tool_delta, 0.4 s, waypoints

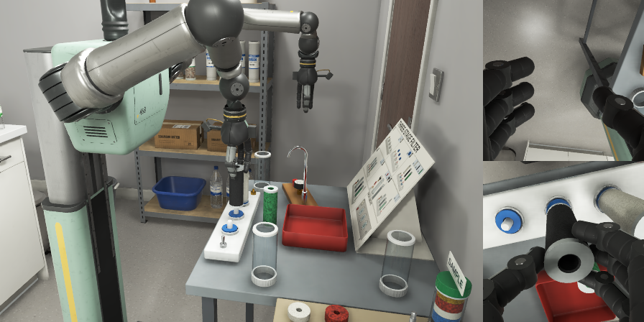R -13 399 1019, 2 100 8, 30 -8 95, 33, tips 0 -23 144, 23 16 145, 0 28 147, -23 16 145. L 247 326 1502, 0 100 -1, -9 -1 -100, 52, tips 0 36 145, 23 -33 147, 0 -34 146, -23 -34 146. Base. Camera 1429, 0 34 94, 100 0 0

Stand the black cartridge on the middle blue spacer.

R500499510500500500485t500513496i500498500m500483496r500498499 L500500500500500500501t500501500i500500500m500500500r500500500 B500500500
